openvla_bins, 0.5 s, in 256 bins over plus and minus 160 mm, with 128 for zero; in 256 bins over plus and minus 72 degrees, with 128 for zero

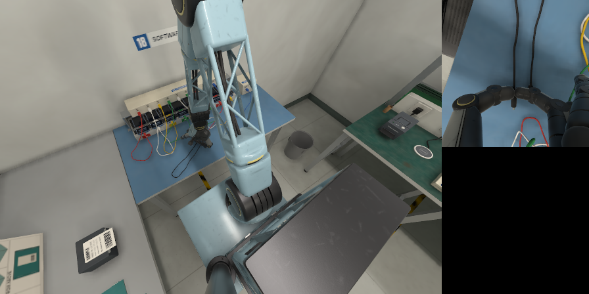R -120 -20 954, -7 49 87, -85 -48 20, 0, tips 0 -13 158, 30 117 163, 0 8 160, -30 117 163. Base. Camera 1630, 0 -53 -85

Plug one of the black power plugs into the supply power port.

128 124 120 128 128 128 1 128 130 126 128 125 130 128 125 126 128 125 130 128 128 128
